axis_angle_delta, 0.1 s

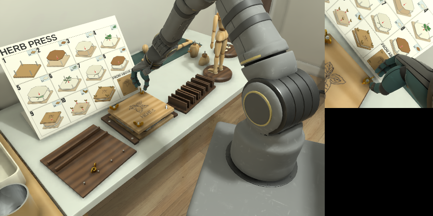R 483 -283 65, 0 0 -100, 94 -34 0, 25, tips 12 23 104, 17 61 105, 3 61 105. Base. Camera 112 434 586, 30 -73 -61, -93 -36 -2

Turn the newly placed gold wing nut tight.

position: 0.7 2.2 -0.6; rotation: 0.38 0.54 0.75 0.1; gripper: 2.9; thumb: 0.1 -0.4 0.1; index: 0.0 0.0 0.0; middle: 0.0 0.0 0.0
base: 0.0 0.0 0.0
